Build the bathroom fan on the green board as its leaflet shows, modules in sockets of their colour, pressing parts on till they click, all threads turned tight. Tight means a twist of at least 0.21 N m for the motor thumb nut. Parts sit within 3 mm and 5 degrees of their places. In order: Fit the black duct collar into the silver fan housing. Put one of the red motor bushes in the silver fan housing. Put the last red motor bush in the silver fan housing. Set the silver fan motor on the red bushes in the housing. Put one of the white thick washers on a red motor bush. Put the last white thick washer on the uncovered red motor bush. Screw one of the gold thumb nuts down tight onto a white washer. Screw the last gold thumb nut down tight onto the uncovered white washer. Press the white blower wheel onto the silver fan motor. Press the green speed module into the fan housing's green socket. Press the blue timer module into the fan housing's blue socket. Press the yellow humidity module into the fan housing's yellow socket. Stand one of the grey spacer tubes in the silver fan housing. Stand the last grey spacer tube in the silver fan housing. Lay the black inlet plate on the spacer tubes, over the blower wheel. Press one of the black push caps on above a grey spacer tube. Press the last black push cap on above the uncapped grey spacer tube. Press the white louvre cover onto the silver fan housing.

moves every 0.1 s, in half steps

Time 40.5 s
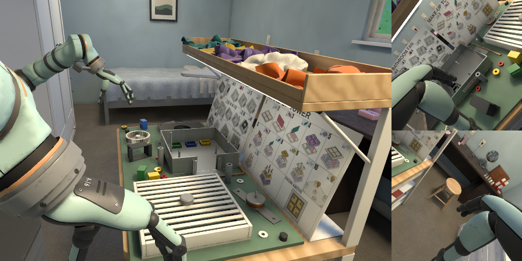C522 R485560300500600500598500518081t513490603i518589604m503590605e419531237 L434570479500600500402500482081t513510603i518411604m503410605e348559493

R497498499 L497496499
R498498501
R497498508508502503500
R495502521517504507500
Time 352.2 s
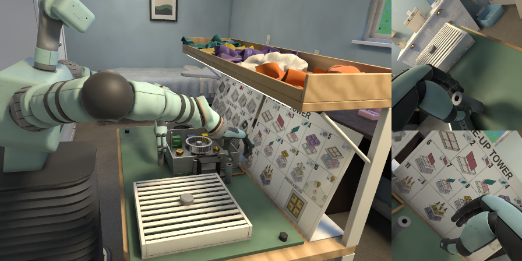C522 R537595436523597507593476527033t513517604i517562605m504562605e461535370 L472613478500600500472500596020t513478604i518445605m503444605e434581564

Lt500497500i500505500m500505500
Lt500499499i500503499m500501499
Lt501493497i499508497m501504498
Lt502485495i499511496m501504498
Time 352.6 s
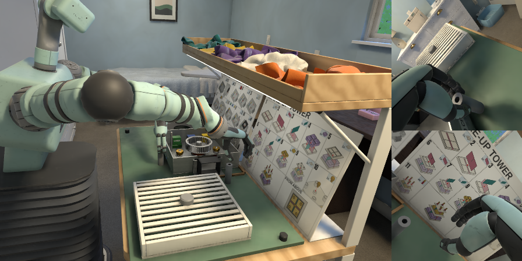C522 R537595436523597507593476527033t513517604i517562605m504562605e461535370 L472612478500600500472500596016t513477604i518448605m503447605e434581564

Lt502483494
Lt501486496i500509498m500504499
Lt501490498i500506499
Lt501491498i500506498
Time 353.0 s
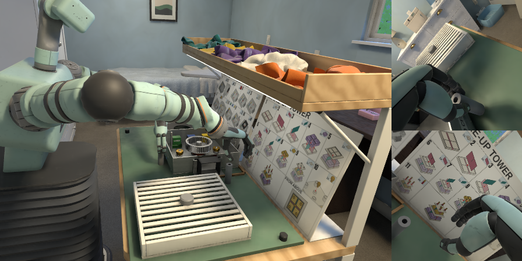C522 R537595436523597507593476527033t513517604i517562605m504562605e461535370 L472613478500600500472500596013t513474604i518449605m504447605e434581564

hold
Lt501490497
L498492501
L498470501
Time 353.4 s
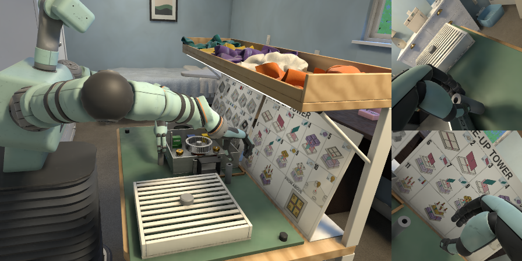C522 R537595436523597507593476527033t513517604i517562605m504562605e461535370 L472612478500600500472500596013t513475604i518450605m503447605e434581564

L497442504
L500414509500494500500
L504398521500488500500
L509400543500476500500
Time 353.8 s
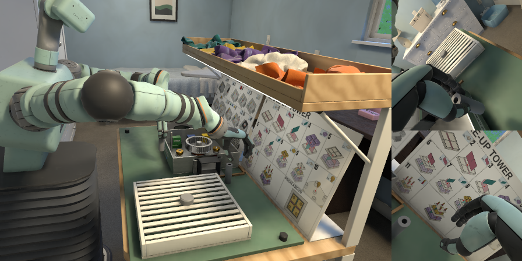C522 R537595436523597507593476527033t513517604i517562605m504562605e461535370 L473596480500600500468500595013t513474604i518450605m503447605e436569566

L514416567500462500500t501489497m500505498
L521452588500450500500t501487496i499507498
L524486598500446500500t502486495i499508497m500506498
L518512578500458500500t502485495i499509497
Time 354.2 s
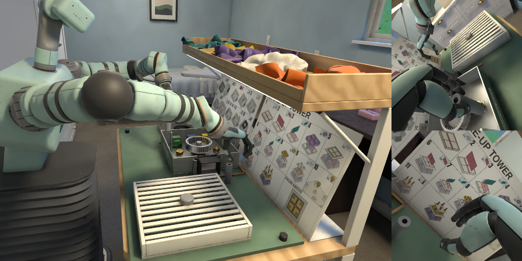C522 R536595436523597507593476527033t513517604i517562605m504562605e461535370 L478585498500600500437500578013t513474604i518450605m503447605e429558578

L511526548500474500500t502484494i499511496m500508497
L504518521500486500500t501487496i499509497m501507497
L498504505t501490497i500507498m501506498
Li500507498
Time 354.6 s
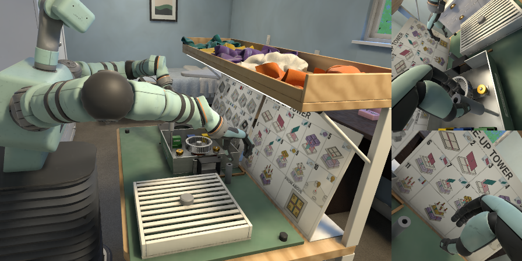C522 R537595436523597507593476527033t513517604i517562605m504562605e461535370 L480589504500600499428501569013t513474604i518450605m503448605e425560582

hold
hold
hold
L497498499501500497500e503512496
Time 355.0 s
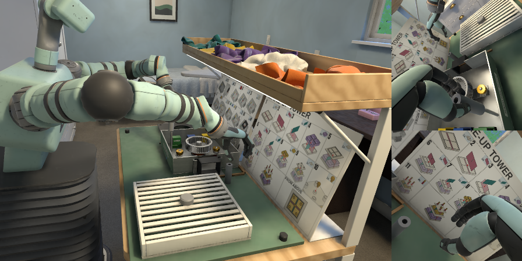C522 R537595436523597507593476527033t513517604i517562605m504562605e461535370 L480589504501600500428501569013t513475604i518450605m504448605e425560582

L495498496501500493500
L494500497503500492500
L495504498
L497506499
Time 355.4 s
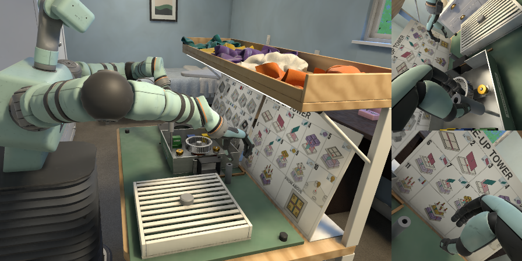C522 R536595436523597507593476527033t513517604i517562605m504562605e461535370 L479590503504600501428503569013t513475604i518450605m504448605e425562582

L498506501
L498506501
L498508501
hold
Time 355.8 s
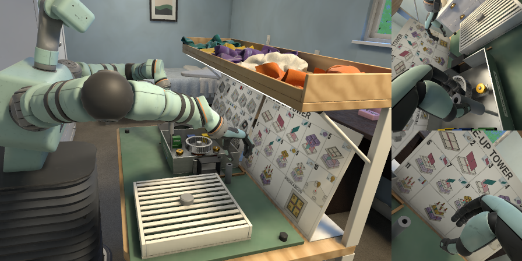C522 R537595436523597507593476527033t513517604i517562605m504562605e461535370 L480592503504600501428503569013t513475604i518450605m504448605e425563582

hold
hold
L498516501
L498534501
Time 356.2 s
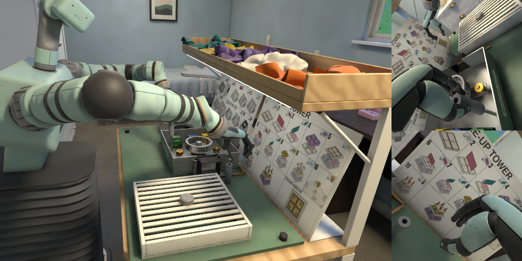C522 R536595436523597507593476527033t513517604i517562605m504562605e461535370 L480595503504600501428502569013t513475604i518450605m504448605e425564582

L496542502
L496544500
L497546499
L498546501
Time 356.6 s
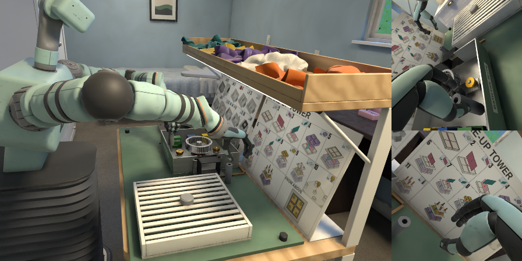C522 R537595436523597507593476527033t513517604i517562605m504562605e461535370 L480605503504600501428503569013t513474604i518450605m504448605e423571582

L496540502t500488497
L496530502t500489497
L497516499t501488497
Lt501486496i499508497m500507497
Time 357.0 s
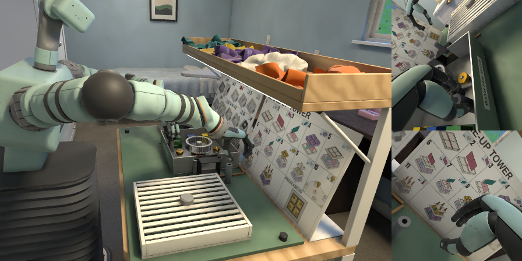C522 R537595436523597507593476527033t513517604i517562605m504562605e461535370 L480611503504600501428503569013t513474604i518450605m504448606e422576582

Lt501489497i499506498m500506497
hold
R496498505 Lt501492497i500505498m500505498
R490502521 Lt500497499i500502499m500502499
